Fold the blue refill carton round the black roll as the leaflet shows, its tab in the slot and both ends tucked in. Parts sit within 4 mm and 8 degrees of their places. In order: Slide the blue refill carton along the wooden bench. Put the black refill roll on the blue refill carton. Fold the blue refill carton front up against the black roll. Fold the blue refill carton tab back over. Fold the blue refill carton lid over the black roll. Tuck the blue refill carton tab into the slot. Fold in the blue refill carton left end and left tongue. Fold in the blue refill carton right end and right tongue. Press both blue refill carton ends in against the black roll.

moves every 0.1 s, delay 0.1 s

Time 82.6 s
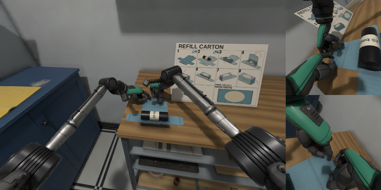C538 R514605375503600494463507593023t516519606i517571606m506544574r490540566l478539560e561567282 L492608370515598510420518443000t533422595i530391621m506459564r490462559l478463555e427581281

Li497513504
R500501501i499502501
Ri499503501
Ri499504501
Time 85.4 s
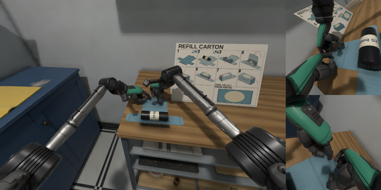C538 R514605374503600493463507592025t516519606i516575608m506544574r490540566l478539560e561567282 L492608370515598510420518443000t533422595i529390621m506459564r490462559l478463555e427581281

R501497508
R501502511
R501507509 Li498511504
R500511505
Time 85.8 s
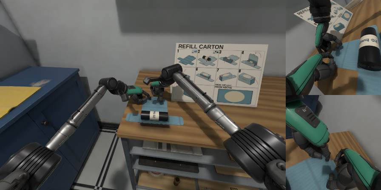C538 R514605377503600493463507592025t516519606i516575608m506544574r490540566l478539560e559564284 L492608370515598510420518443000t533422595i529390621m506459564r490462559l478463555e427581281

R500509501
R500505499
R500502497
R500502497
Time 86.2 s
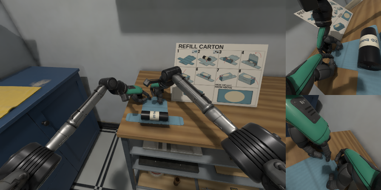C538 R514607377503600494463507592025t516519606i516575608m506544574r490540566l478539560e559566283 L492608370515598510420518443000t533422595i529390621m506459564r490462559l478463555e427581281

R500501498
R500500499
R500499500
R500498500
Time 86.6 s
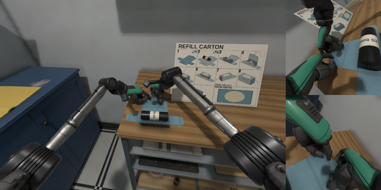C538 R514607376503600494463507592025t516519606i516575608m506544574r490540566l478539560e560567283 L492608370515598510420518443000t533422595i529390621m506459564r490462559l478463555e427581281

R499497500
R499498499
R500499499
R501501498i500499500
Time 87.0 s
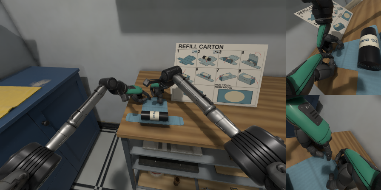C538 R514606375503600494463507592025t516519606i516575608m506544574r490540566l478539560e561567282 L492608370515598510420518443000t533422595i529390621m506459564r490462559l478463555e427581281

R500501497 Li498512503
R500502497
R500503497
R499503498
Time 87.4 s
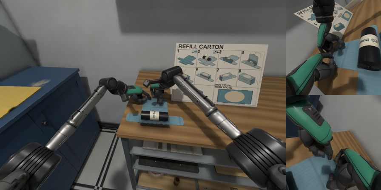C538 R514606373503600494463507592026t516519606i516576608m506544574r490540566l478539560e562568282 L492608370515598510420518443000t533422595i529390621m506459564r490462559l478463555e427581281

R499504498
R499505498
R500507498
R501507499i500499500
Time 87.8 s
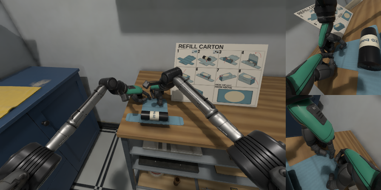C538 R513607372503600494463507592025t516519606i516575607m506544574r490540566l478539560e563570281 L492608370515598510420518443000t533422595i529390621m506459564r490462559l478463555e427581281

R501507500
Ri500499501
R501502502
R501496504
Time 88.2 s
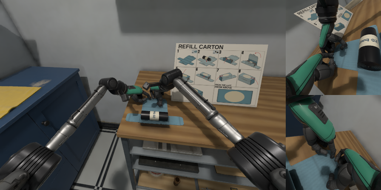C538 R513607372502600494463506593025t516519606i517574606m506544574r490540566l478539560e563570281 L492609370515598510420518443000t533422595i529390621m506459564r490462559l478463555e427581281

R502493508 Li498512504
R502493511i500501501
R501497514
R501501515i500501500
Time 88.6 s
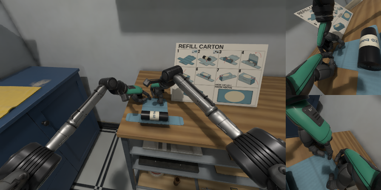C538 R514604375503600493463507592025t516519606i516574608m506544574r490540566l478539560e560566283 L492608370515598510420518443000t533422595i529390621m506459564r490462559l478463555e427581281

R501504511
R500504506
hold
R500501502
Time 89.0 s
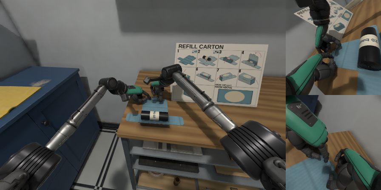C538 R514605378503600493463507592025t516519606i516575608m506544574r490540566l478539560e558563284 L492608370515598510420518443000t533422595i529390621m506459564r490462559l478463555e427581281

hold
hold
R501502501 L502506501
L505501502
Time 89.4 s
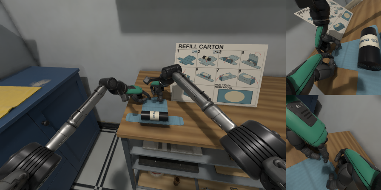C538 R514605378503600493463507592025t516519606i516575608m506544574r490540566l478539560e558564284 L493608370514598510420518443000t533422595i529391622m506459564r490462559l478463555e427581281

R502503500 L506498502
L505496501
R501501499500501500500 L502493500i499506502
R501501498 L497489497
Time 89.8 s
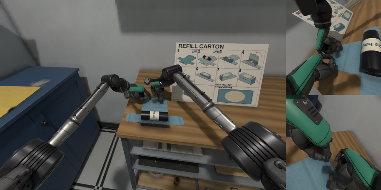C538 R515606378503600493463507593025t516519606i516575608m506544574r490540566l478539560e558564283 L494605370512599508420514442000t533422595i527402625m506459564r490462559l478463555e429579282

L484487487499502501500i501496499
R501501498 L473488477499505502500i502490497
R501501498 L470492477499511503500i502489496
R501501498 L474496482498515503500
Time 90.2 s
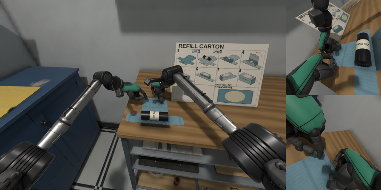C538 R515606377503600493463507593025t516519606i516575608m506544574r490540566l478539560e560565283 L484601362509599506413511451000t533422595i529392622m506459564r490462559l478463555e420580279

R501501498 L479497486498517503500
R502501498 L482498486498517503500
L485499484498517503500
R501501499 L488500482498518503500
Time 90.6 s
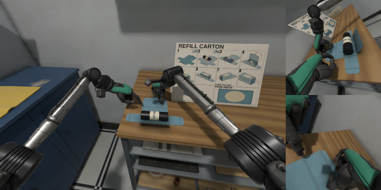C538 R516607377503600493463507593025t516519606i516575608m506544574r490540566l478539560e560566282 L477600356507600503405507471000t533422595i529391621m506459564r490462559l478463555e416577279

R501501498 L490501479499518503500
R501501498 L493505478499516502500
R501501498 L496512482499510501500
L497517488
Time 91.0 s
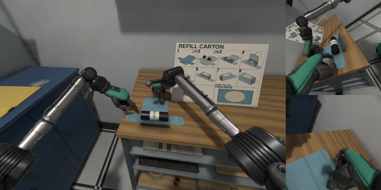C538 R516607376503600493463507593025t516519606i516575608m506544574r490540566l478539560e561567282 L474603348504600501400504492000t533422595i529391621m506459564r490462559l478463555e413578277

R501501499 L496519494
R501501499 L496517499
L497514500
Li499502501
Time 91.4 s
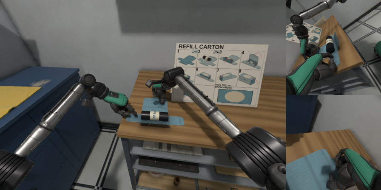C538 R516607376503600494463507593025t516519606i516575608m506544574r490540566l478539560e562567282 L472607347507600501400507493000t533422595i529385619m506459564r490462559l478463555e412580275

Li499506503
Li499507504
Li499508504
R499501498500505500500 L501509500500500505500
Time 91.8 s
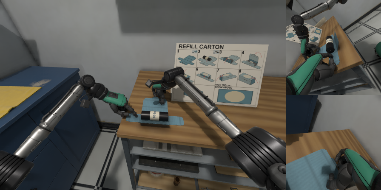C538 R516607376503600494463507593025t516519606i517574607m506544574r490540566l478539560e562567282 L472607347508600500401508493000t533422595i529385619m506459564r490462559l478463555e412580275

R498502495500509500500
R498502494500507500500 Li499508503
R499502494 Li499509504
R500500496 Li499510504
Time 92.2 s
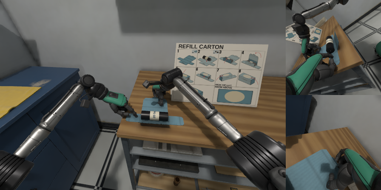C538 R516607373502600494472506596026t516519606i516576608m506544574r490540566l478539560e563570281 L472607347507600501401508493000t533422595i530385620m506459564r490462559l478463555e412580275

R500497498499500500500 Li498511504
R500493498 Li498513504
R499489497i500496499 Li498513504
R499487496 Li498514505
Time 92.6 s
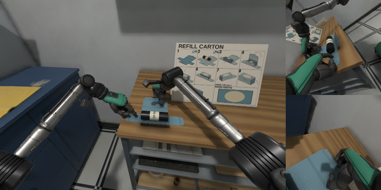C538 R516605372502600493472507596027t516519606i516579609m506544574r490540566l478539560e564570280 L472607347508600501401508493000t533422595i530387620m506459564r490462559l478463555e412580275

R498486495i501494498 Li497514505
R498486493i501493498
R497488494499499500500i501492498 Li497515505
R498496505496499499500i501491497 Li497515505
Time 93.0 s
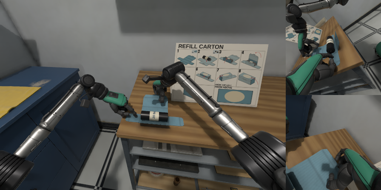C538 R516599370502600494473507596027t516519606i516578608m506544574r490540566l478539560e565569281 L472607347508600501401508493000t533422595i530387620m506459564r490462559l478463555e412580275

R499505516492499498500i501491498 Li497516505
R500514517491499498500 Li497516505
R500518512493500498500i500498500 Li497517505
R501513506i499503501
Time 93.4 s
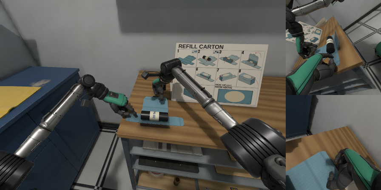C538 R516603375505598482473518594023t516519606i517570606m506544574r490540566l478539560e556560285 L473607347508600501401508493000t533422595i529388620m506459564r490462559l478463555e412580275

Ri499505501 Li497518505
hold
Li497519505
R499502501499500500500
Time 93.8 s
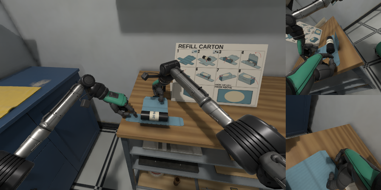C538 R516604375505598482473519594025t516519606i516575607m506544574r490540566l478539560e555560285 L473607347508600501401508493000t533422595i529388621m506459564r490462559l478463555e412580275

R500506499 Li497519505
R501509497498501499500
R501508495 Li497519505
R498503494 Li497520505
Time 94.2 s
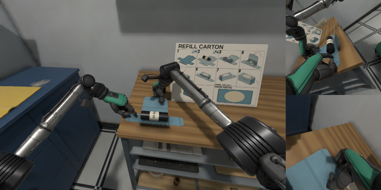C538 R516606374506598480474521594025t516519606i516575607m506544574r490540566l478539560e555562285 L473607347508600501401508493000t533422595i529389621m506459564r490462559l478463555e412580275

R499501493i500500501
R499500494
R499497495 Li497520505
R498492495500500500500i500496499 Li497520505
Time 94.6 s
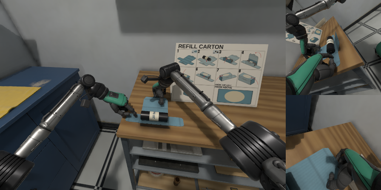C538 R516606371506598480474521594027t516519606i516578609m506543574r490540566l478539560e558564284 L473607347508600501401508493000t533422595i529389621m506459564r490462559l478463555e412580275

R498484495503500501500i501495499e513502498 Li497521505
R499478494506500502500
R499474489509500503500
R498472483512500504500 Li496521506
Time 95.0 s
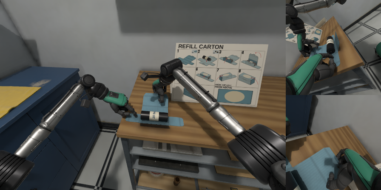C538 R515597368503599489474511596025t516519606i517574608m506543574r490540566l478539560e565567282 L473607347508600501401508493000t533422595i529389621m506459564r490462559l478463555e412580275

R497473476513500504500m500500501
R496477471514500504500 Li496522506
R495483466515500504500i500498498
R495488463516499504500 Li497521505
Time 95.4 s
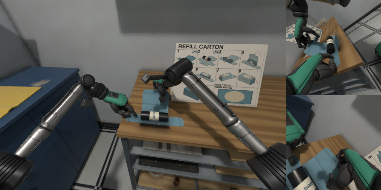C538 R514586356497599512474488596026t516519606i516576609m506543574r490540566l478539560e577576273 L473607347508600501401508493000t533422595i529390621m506459564r490462559l478463555e412580275

R495496462515499504500
R495502463515500504500
R494509465514500504500i500497499m500501501
R494513468514500504500
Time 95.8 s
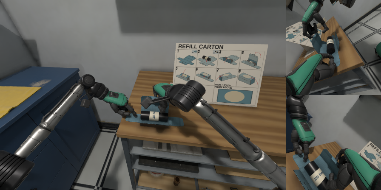C538 R512585341491593534475464590025t516519606i516574607m506543574r490540566l478539560e586586260 L473607347508600501401508493000t533422595i529390622m506459564r490462559l478463555e412580275

R495518473514500504500
R496521477513499504500
R497521483511499503500i500499500e511511468 Li497521504
R497518490508500502500e507507476
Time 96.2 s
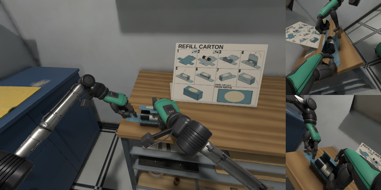C538 R510591331485584552478446581025t516519606i517573607m506544575r490540566l478539560e592593244 L473607347508600501401508493000t533422595i528390622m506459564r490462559l478463555e412580275

R498513496504500501500
Ri500500501
Ri499501501m500499499
hold
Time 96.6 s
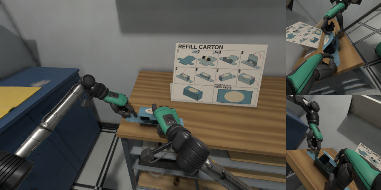C538 R510594329484582555478443579025t516519606i516573607m506544575r490540566l478539560e592594241 L473607347508600501401508493000t533422595i528390621m506459564r490462559l478463555e412580275

hold
Ri500501500
R499501502
Li498521505
R499501502
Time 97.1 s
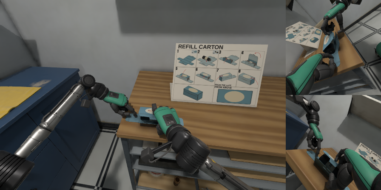C538 R510594329485582555478443579025t516519606i516575608m506543574r490540566l478539560e592594241 L473607347508600501401508493000t533422595i529390621m506459564r490462559l478463555e412580275

Rm500501501
hold
hold
L497512500
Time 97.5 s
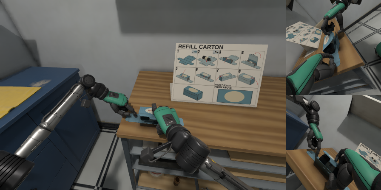C538 R509594329485582555478443579026t516519606i516575608m506544574r490540566l478539560e592594241 L473607347508600501401508493000t533422595i529390621m506459564r490462559l478463555e412580275

hold
L500509500
L506504499
L509500499i497520505
L508498499
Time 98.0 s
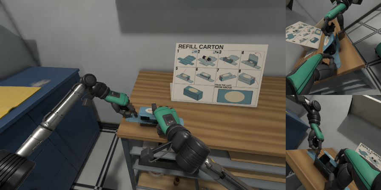C538 R510594329485582555478443579026t516519606i516575608m506544575r490540566l478539560e592594241 L475605346507600500401507493000t533422595i527399624m506459564r490462559l478463555e413580276

Rm500499500 L504496499
L498492500i500507501
L493481501500500501500i500502500
L489468502500500499500i502487497
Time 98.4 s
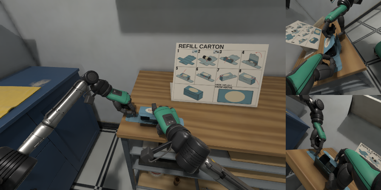C538 R510594329485582555478443579025t516519606i516575608m506543574r490540566l478539560e592594240 L475601346504600500400504493000t533422595i526409626m506459564r490462559l478463555e413578277

L491469501501499495500i502483496
L497481500501498489500i502485496
L501492500501497485500i501492497
L502497500501497484500
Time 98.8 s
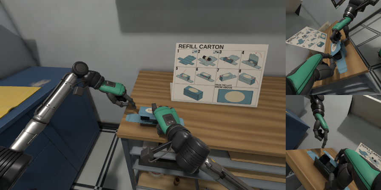C538 R510594329485582555478443579025t516519606i516575608m506543574r490540566l478539560e592594240 L474592346521598503403521490000t533422595i529391621m506459564r490462559l478463555e411578275

Rm500501500 L509500499501497487500
L520503498501498490500i500499500
L525505497501499493500
L524506497
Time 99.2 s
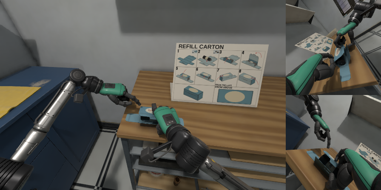C538 R510594329485582555478443579026t516519606i516575608m506544574r490540566l478539560e592594240 L481592346533594505407534488000t533422595i529390621m506459564r490462559l478463555e413583272

L517509497
Ri500501500 L509512499
R496495498505502501500t499494505i498507505 L503511499
R490485494512505502500t499489512i498514514 L501506499
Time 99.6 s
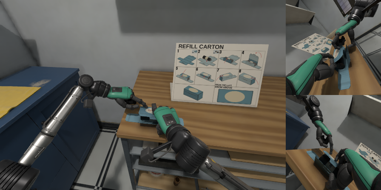C538 R509594329485581557480441578027t516518607i516577609m506544574r490540566l478539560e591594240 L486596345534594505407534488000t533422595i529390621m506459564r490462559l478463555e415585271

R486479491516507503500t499486516i499512517
R485478491517509503500t500489513i501506511 L500501499
R486483494515509503500t503493506i501503504
R488488498513508502500t501498502
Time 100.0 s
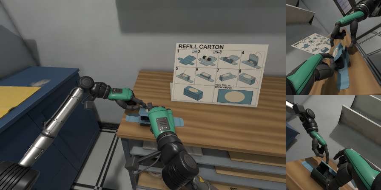C538 R503585327489565575491424564049t516503624i515590625m506544574r490540566l478539560e581601235 L486597345534594505407535488000t533422595i529389621m506459564r490462559l478463555e415586271

R491493499510506501500t500499500e484507500 L500501500i500501501
R494496499506505500500t498499500i500501500e489504501 Li500502501
R496497499504504500500
R496499498503503500500
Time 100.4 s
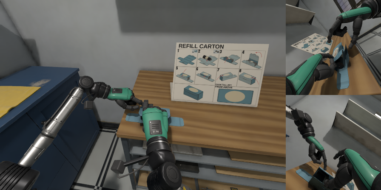C538 R501582326495557582497417556051t515502624i515592625m506544574r490540566l478539560e576603235 L486597345534594505407535488000t533422595i529390621m506459564r490462559l478463555e415586271

R496504500503503500500
R496509503503503501500
R497516506502502500500
R498521508
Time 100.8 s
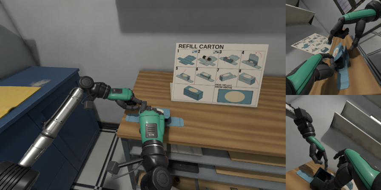C538 R499586328499553585499415553051t515501624i515592625m506544574r490540566l478539560e573604234 L486597345534594505407535488000t533422595i529390621m506459564r490462559l478463555e415586271

R500516510
R501505512 Li500502501
R502495512
R502492512 Li500503501
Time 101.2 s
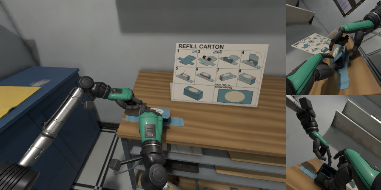C538 R499588333498553585499415553052t515501624i515592625m506544574r490540566l478539560e572604235 L486597345534594505407535488000t533422595i529390621m506459564r490462559l478463555e415586271

R502492511 Li500502500
R502494510
R501497509e500497508 Li500502500
R501500508t500501500e500498507
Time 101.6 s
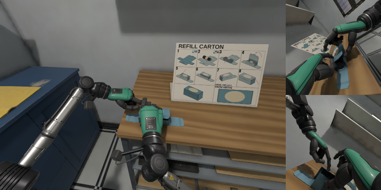C538 R500586337498553585499415553052t515501624i515592625m506544574r490540566l478539560e572603239 L486597345534594505407535488000t533422595i529390621m506459564r490462559l478463555e415586271

R501501506e500499504 Li499503501
Rt500502500e500500502 Li499504502
Rt500501501
hold
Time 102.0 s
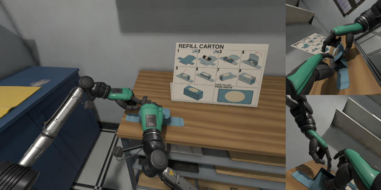C538 R500586338498553585499415553051t515501624i515592625m506544574r490540566l478539560e572603240 L486597345534594505407535488000t533422595i529390621m506459564r490462559l478463555e415586271

Rt500501501 Li499503501
hold
Rt500501500
R501500499
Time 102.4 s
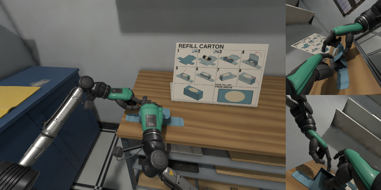C538 R500586338498553585499415553051t515502625i515592625m506544574r490540566l478539560e572603240 L486597345534594505407535488000t533422595i529390621m506459564r490462559l478463555e415586271

hold
Rt500501499 Li500502501
R500499500
hold
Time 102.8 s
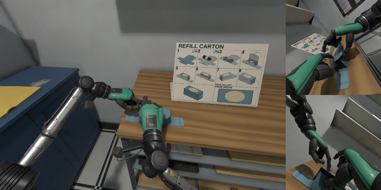C538 R500586338498553585499415553051t515502624i515592625m506544574r490540566l478539560e572603239 L486597345534594505407535488000t533422595i529390621m506459564r490462559l478463555e415586271

Rt499500500
hold
R500500501
R500502503 L500501499i500503501
R500504504 L500503499
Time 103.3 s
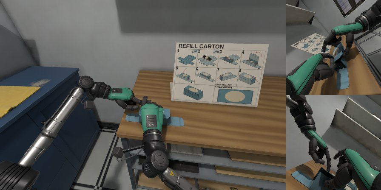C538 R500586338498553585499415553051t515502624i515592625m506544574r490540566l478539560e572603240 L486597345534594505407535488000t533422595i529390621m506459564r490462559l478463555e415586271

L499506500
L499509500
L498511501
R500501499t500502500i500495495 L498512501i499505502
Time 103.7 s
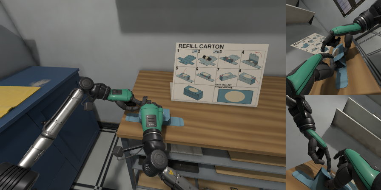C538 R500587339498553585499415553051t515501624i515592625m506544574r490540566l478539560e572603240 L486598345535593505407535488000t533422595i529387620m506459564r490462559l478463555e415587270

R500503496i500490487 L499511500
R499504491498501500500t501507500i500491497
R498504484494501500500t501518498i501489502m500500497r500500498l501500498 Li498512505
R497502482490502501500t500502496i500504504m500499500r500500499l501500500 Li498513505
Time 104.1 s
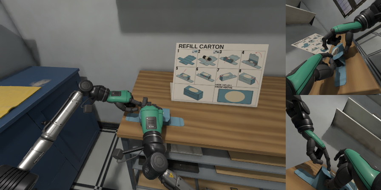C538 R500589334499556583499417556038t515509624i515581620m506544574r490540566l478539559e572604237 L485600345537593505408537488000t533422595i529383618m506459564r490462559l478463555e415587269

R499497489487505501500t500499493i500501492r500500501 Li498514506
R501491498487507500500t499495493i499504492r500500501 Li498515506
R502489505487507500500t500501491i500499492 Li499514505
R503490509488506501500t500505494i500499500e479496517 L501508501499500504500i499515506
